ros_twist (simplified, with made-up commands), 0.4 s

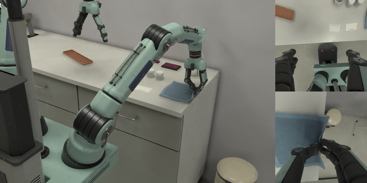R 700 -391 44, 3 -12 -99, 2 -99 13, 0, tips 0 -7 177, 15 7 179, -15 7 179. L 514 140 285, 0 0 -100, 0 -100 0, 152, tips 0 92 177, 15 -91 178, -15 -91 178. Camera -685 -843 766, 77 44 -46, 51 -86 2

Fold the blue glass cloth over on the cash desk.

right_twist: {linear: {x: 0.001, y: 0.090, z: 0.024}, angular: {x: -1.07, y: 0.02, z: -0.03}}
right_gripper: {position: 0.000}
right_thumb: {thumb_x: 0.000, thumb_y: 0.000, thumb_z: 0.000}
right_index: {index_x: 0.000, index_y: 0.000, index_z: 0.000}
right_middle: {middle_x: 0.000, middle_y: 0.000, middle_z: 0.000}
left_twist: {linear: {x: 0.000, y: 0.000, z: 0.000}, angular: {x: 0.00, y: 0.00, z: 0.00}}
left_gripper: {position: 0.152}
left_thumb: {thumb_x: 0.000, thumb_y: 0.000, thumb_z: 0.000}
left_index: {index_x: 0.000, index_y: 0.000, index_z: 0.000}
left_middle: {middle_x: 0.000, middle_y: 0.000, middle_z: 0.000}
